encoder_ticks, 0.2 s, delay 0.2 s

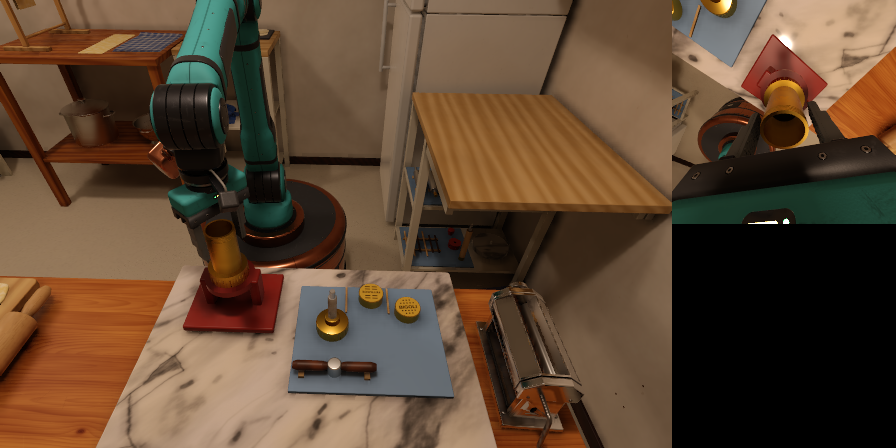R joints 0 4 98 0 78 135, 700 0 194, 0 0 -100, 70 -71 0, 64. Camera 1192 154 628, -77 7 -64, 8 100 1
2048,2097,3158,2049,2934,3588,64

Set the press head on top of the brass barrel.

2048,2094,3126,2049,2969,3591,64
